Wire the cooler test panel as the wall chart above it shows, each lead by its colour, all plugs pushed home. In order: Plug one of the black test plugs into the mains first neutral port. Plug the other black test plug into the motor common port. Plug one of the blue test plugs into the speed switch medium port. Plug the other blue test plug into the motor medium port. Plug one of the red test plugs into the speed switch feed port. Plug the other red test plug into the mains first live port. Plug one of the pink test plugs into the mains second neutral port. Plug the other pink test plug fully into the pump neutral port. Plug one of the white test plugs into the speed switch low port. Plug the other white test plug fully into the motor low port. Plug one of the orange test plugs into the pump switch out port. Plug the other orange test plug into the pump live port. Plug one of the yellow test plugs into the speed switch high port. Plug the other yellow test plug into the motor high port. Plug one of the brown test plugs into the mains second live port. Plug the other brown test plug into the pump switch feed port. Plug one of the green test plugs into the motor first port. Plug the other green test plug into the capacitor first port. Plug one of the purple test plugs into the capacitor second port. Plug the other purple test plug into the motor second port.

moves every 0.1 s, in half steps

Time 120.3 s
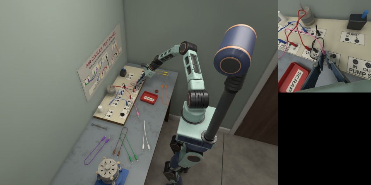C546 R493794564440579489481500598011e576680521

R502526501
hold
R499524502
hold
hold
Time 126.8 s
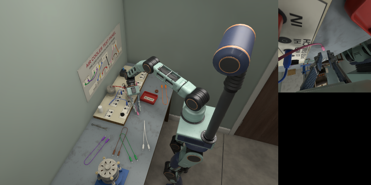C546 R490799491523561424596500529022e516693498

R499528502
R500524500
R500516500
hold
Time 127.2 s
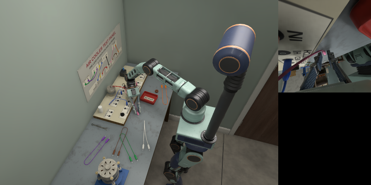C546 R490803491522561424596500528022e516698498

R500502500
R500500500502502501478
hold
R500500500500500500500
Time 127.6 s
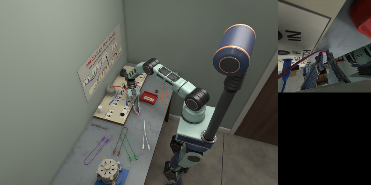C546 R490803491521562424596500527012e516697499

hold
hold
hold
hold
hold
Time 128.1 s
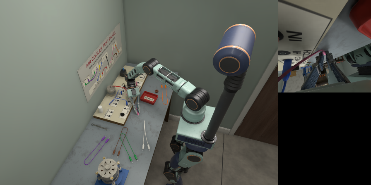C546 R490803491522562424596500528011e516697498

R500476500
R501448503503498499500
R503424517508494503500
R510418528512488503500
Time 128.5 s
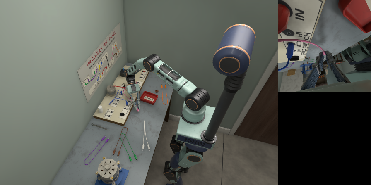C546 R491791494523565428595500530011e517688497

R515430546517482507500
R520446557522476507500
R521458562525474509500
R521464562526474512500
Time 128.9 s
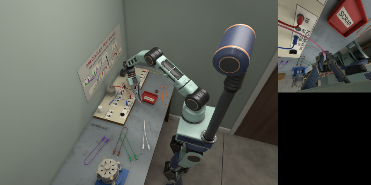C546 R495779506529578444589500546011e519673492

R523464563524474514500
R520464564524474514500
R515468565525476517500
R511470567524478518500
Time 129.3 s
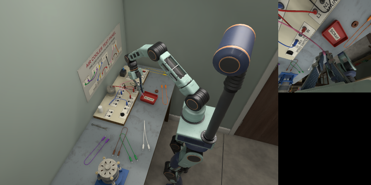C546 R499772520527590465578500562011e524661488

R507474572526482519500
R501478575526484522500
R492484577525486524500
R486488579527488525500
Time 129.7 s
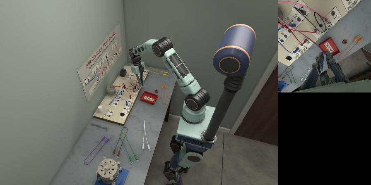C546 R498768536514598485571500571011e530652486

R479494582526490527500
R476498580526494527500
R469502583527496528500
R465504585528498530500
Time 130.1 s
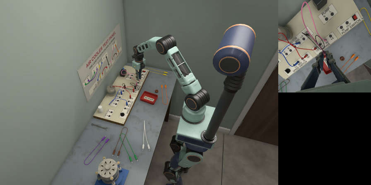C546 R493767554495600505567500574011e535650488

R465506585526498529500
R465506582526500529500
R462506583528500530500
R465508582526498529500
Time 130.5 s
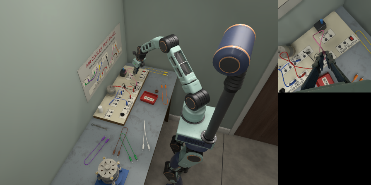C546 R485768572474594524566500575011e540652494

R465522578526498529500
R465536571524500528500
R470556549518500524500
R478570529514500519500
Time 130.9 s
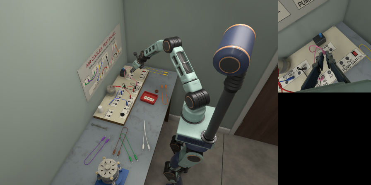C546 R478777586458583537566500575011e547661505

R487568513511500512500
R491552503504500508500
R494528498
hold
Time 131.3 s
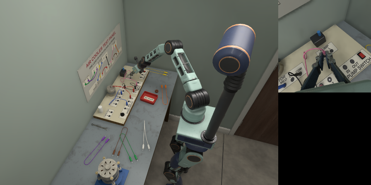C546 R477786587454580540566500575011e551670512

R499502497500500500500
hold
hold
hold
R500500500
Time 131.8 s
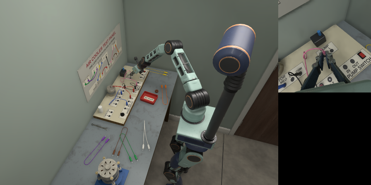C546 R477787587454580540566500575011e551670512

R500504500
R497512498503500499500
R497516498
R499514497
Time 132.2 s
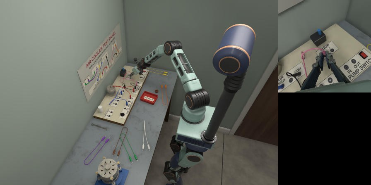C546 R476789586455579541566499575011e550671512

R500510500
R500510500
R500510500
hold
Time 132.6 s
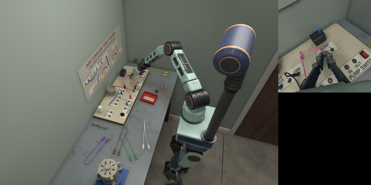C546 R476790586454579541566499575011e550672513

hold
R502514501
R503520499
R504524498
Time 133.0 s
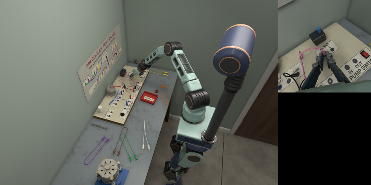C546 R476792586454579541566499575011e551673514

R504524498
R505528496
R505532496
R507534497
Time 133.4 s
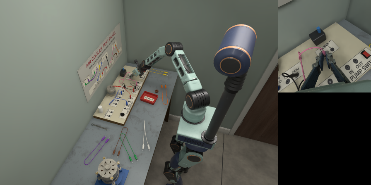C546 R476792586453577543566499575011e552675515

R507536497
hold
R504532498
hold
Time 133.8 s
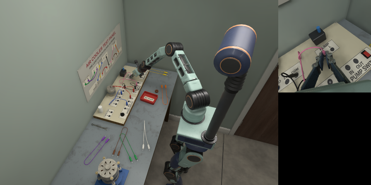C546 R476793586453577542566499575011e552675515

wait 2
R504528498
R504520498
R503512499
R503506499
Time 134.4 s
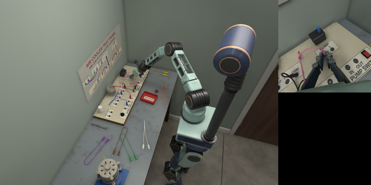C546 R476793586454578542566499575011e551675514

R502504501
R502502501
hold
hold
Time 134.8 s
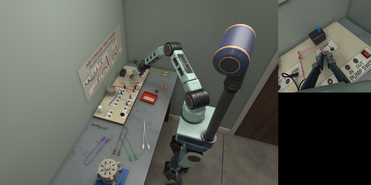C546 R476793586454579541566499575011e551674514

R500502500500500500511
hold
R500498500
hold
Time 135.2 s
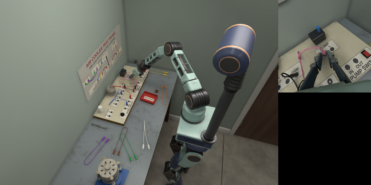C546 R476793586454579541566499575022e551674514

hold
R500500500
R500498500
R500498500497500501478
hold
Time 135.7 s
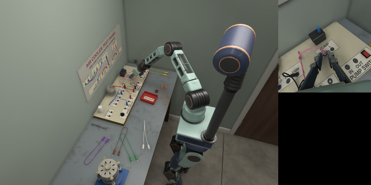C546 R476792586454579540566500575020e551674514

R500500500500500500500
hold
hold
hold
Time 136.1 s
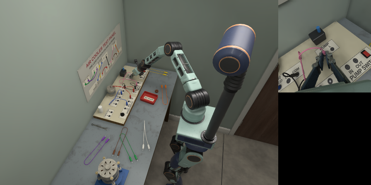C546 R476792586454579540566500575011e551674514

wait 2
R502502501
R503506499
R503512499
R504518498
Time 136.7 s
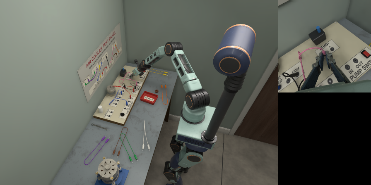C546 R476792586453579541566500575011e551674514

R504522498
R505528496
R505530496
R505534496
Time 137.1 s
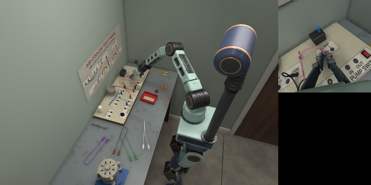C546 R477793586452577542566499575011e553675515

hold
hold
R504532498
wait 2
R504530498
R504520498
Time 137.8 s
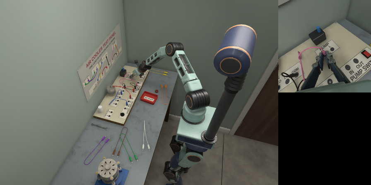C546 R477793586452577542566500575011e553675515

R501512498
R500506500
R500504500
R500502500
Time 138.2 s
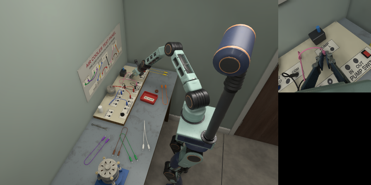C546 R476793586454579541566500575011e551674514

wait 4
R500504500
R501506498
hold
hold
R501510498
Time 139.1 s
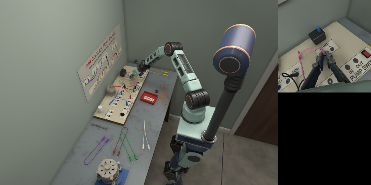C546 R476793586454579541566500575011e551674514

R501514498
R502518497
R502520497
hold
